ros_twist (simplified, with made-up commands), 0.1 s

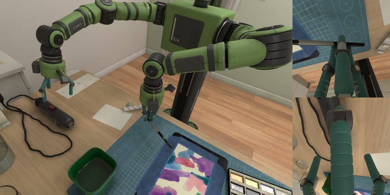R 683 -212 105, 22 2 -97, -82 -53 -20, 102. L 470 120 84, 0 0 -100, 30 -95 0, 13. Camera 801 376 544, -58 -49 -65, -69 71 8

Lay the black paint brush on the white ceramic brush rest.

right_twist: {linear: {x: 0.000, y: 0.000, z: -0.014}, angular: {x: 0.10, y: -0.09, z: -0.42}}
right_gripper: {position: 0.102}
left_twist: {linear: {x: -0.085, y: -0.224, z: -0.006}, angular: {x: 0.03, y: 0.01, z: -0.33}}
left_gripper: {position: 0.000}
